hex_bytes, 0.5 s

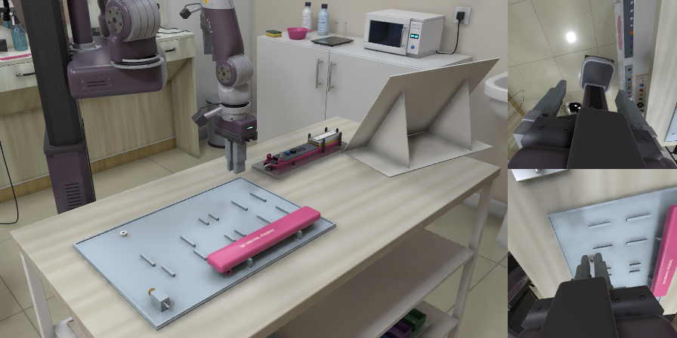R -42 475 1004, 0 100 -1, 68 -1 -74, 13. L -136 337 1569, 0 100 0, 34 0 -94, 94. Base. Camera 572, 0 43 90, 100 0 0

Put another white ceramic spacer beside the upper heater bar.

D055707FF800800800FFF800800800800800800000800800800
